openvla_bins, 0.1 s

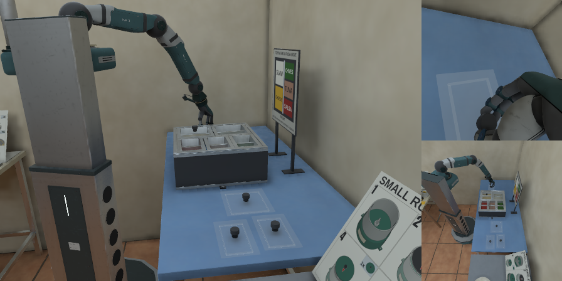R -37 -65 1720, -16 98 12, 72 4 69, 18, tips 15 30 124, 24 63 125, 6 62 125. Base. Camera 1326, -4 -95 -30

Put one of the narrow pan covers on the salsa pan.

127 110 123 128 128 128 7 128 128 128 128 128 128 128 128 128 128 128 128
